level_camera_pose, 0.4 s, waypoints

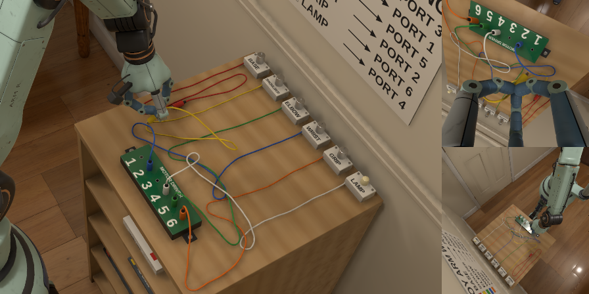R -4 1104 896, 26 96 -14, -41 24 88, 1, tips 0 -9 133, 6 3 130, -8 6 133. Base. Camera 1249, 9 80 60, 99 -11 0
R499776474526596486459524588001t500500500i500500500m500500500 B500500500

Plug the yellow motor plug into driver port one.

R493781469559579480488533594000t500505497i497498498m506495496
